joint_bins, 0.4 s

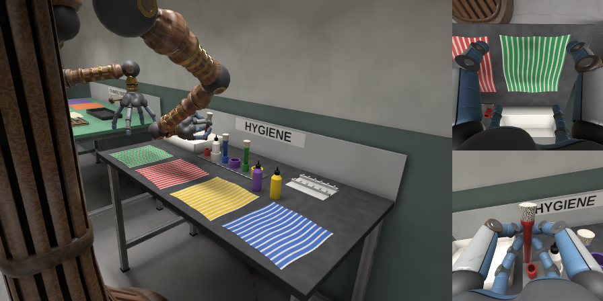R joints -16 70 -124 78 -2 -103 -89, 699 223 175, 100 -5 -6, -8 -60 -80, 27, tips 0 -24 178, 23 2 177, 2 22 178, -23 -1 177. L joints 100 63 -103 132 61 -99 -13, 420 451 169, 0 0 -100, -71 71 0, 195, tips 0 110 179, 110 0 179, 0 -110 179, -110 0 179. Torso joints 463. Base. Camera -211 -835 529, 67 67 -33, 71 -70 2

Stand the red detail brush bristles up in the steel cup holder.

110 117 118 94 126 130 115 15 128 128 128 128 128 128 128 128 128 128 128 128 128 128 128 128 128 128 128 255 128 128 128 128 128 128 128 128 128 128 128 128 128 128 128 128
